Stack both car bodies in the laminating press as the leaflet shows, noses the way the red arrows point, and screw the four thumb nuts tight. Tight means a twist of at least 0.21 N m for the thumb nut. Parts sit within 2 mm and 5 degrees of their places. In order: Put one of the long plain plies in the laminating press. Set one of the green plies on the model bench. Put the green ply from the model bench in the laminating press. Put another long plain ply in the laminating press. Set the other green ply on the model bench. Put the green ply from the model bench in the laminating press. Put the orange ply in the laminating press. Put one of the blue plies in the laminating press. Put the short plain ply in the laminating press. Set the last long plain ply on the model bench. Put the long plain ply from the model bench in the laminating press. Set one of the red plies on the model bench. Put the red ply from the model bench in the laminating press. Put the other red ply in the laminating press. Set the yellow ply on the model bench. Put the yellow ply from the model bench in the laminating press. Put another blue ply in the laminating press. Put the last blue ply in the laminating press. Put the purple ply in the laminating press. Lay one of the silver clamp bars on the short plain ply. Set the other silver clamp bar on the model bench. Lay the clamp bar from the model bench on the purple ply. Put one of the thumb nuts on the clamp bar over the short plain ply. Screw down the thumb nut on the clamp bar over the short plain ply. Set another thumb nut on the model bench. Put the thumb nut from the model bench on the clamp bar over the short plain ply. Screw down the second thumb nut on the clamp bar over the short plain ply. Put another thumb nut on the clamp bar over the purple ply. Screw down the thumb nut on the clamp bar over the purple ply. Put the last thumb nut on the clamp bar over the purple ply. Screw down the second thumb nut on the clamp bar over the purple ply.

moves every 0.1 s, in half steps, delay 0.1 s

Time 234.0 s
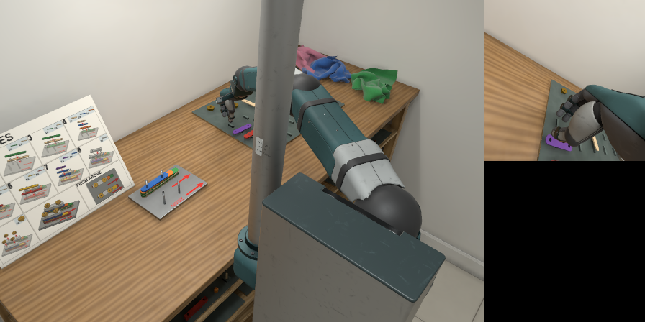C540 R496709559502600503462498593020t515529624i524564626m507564625e538625455

B528500502
B535500502
B541500503
B547500503
B552500503
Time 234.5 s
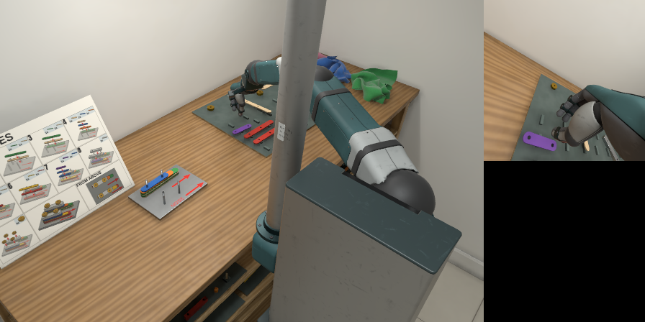C540 R505709571502600503462498592020t515529624i524564626m507564625e548625467

B558500504
B562500504
B566500504
B569500504
B571500505
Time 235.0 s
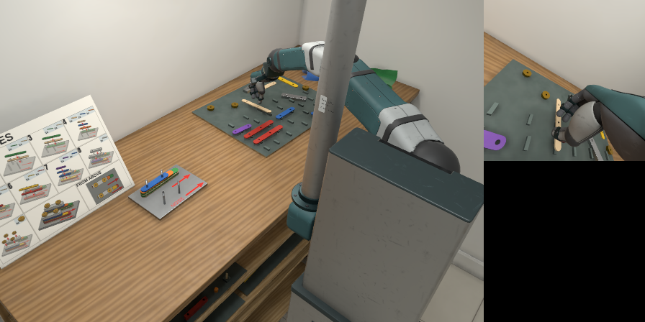C540 R523709593501600503461498592020t515529624i524564626m507564625e567625489

B573501505
B575501505
B575500503
B575500502
B574500504
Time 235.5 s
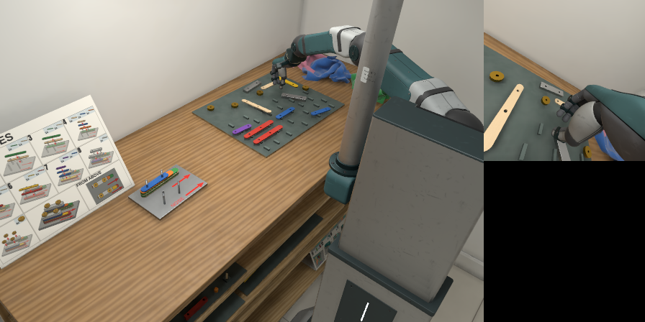C540 R548709624501600503459498591020t515529624i524564626m507564625e596625524

B573500505
B570500504
B566500504
B562500504
B558500504
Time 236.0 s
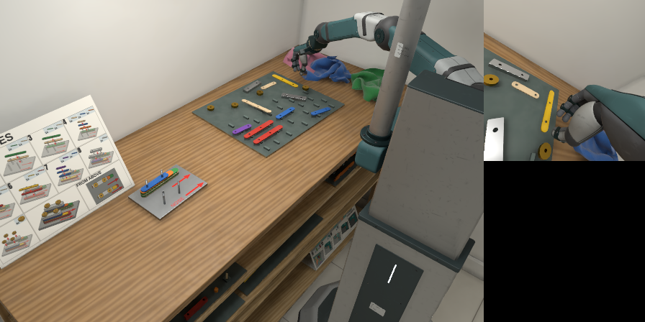C540 R569709651501600503458498591020t515529624i524564626m507564625e618625551

B554500504
B548500503
B542500502
B536500502
B529500502
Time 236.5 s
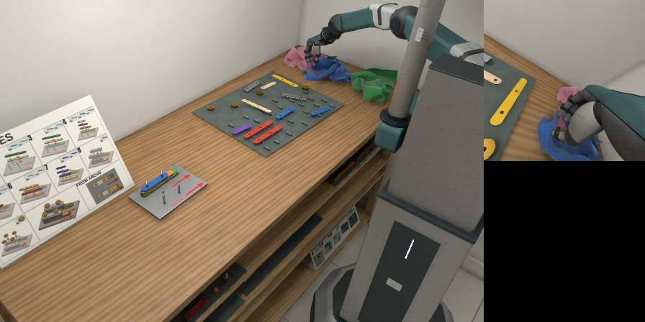C540 R582709669501600503457498590020t515529624i524564626m507564625e630625567

B522500502
B515500501
B508500500
B502500505
B500500518
